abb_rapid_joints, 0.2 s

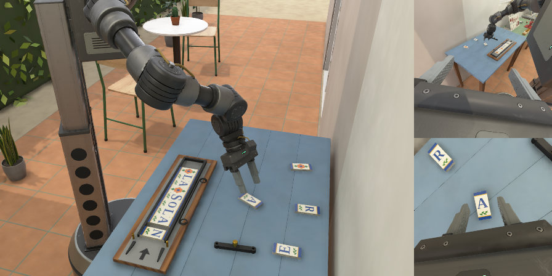R joints 46 71 -76 98 -55 -44 -17, 434 -593 72, 26 -39 -88, -84 -55 0, 56. L joints 19 64 27 140 -64 41 -98, 341 258 495, 16 -93 -33, -98 -11 -17, 110. Torso joints 901. Camera 102 -1443 798, 19 83 -53, 97 -23 0
T_ROB_R: MoveAbsJ [46.2,71.4,-76.3,98.0,-54.9,-43.7,-16.6], vmax, fine, tool0;
T_ROB_R: g_MoveTo 55.8;
T_ROB_L: MoveAbsJ [19.2,63.8,26.6,140.2,-64.1,40.9,-97.6], vmax, fine, tool0;
T_ROB_L: g_MoveTo 110.0;
Set_torso [901.5];

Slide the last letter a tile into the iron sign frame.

T_ROB_R: MoveAbsJ [46.2,69.4,-76.4,95.4,-54.3,-43.9,-17.6], vmax, fine, tool0;
T_ROB_L: MoveAbsJ [19.1,63.7,26.8,140.3,-64.0,41.0,-97.5], vmax, fine, tool0;
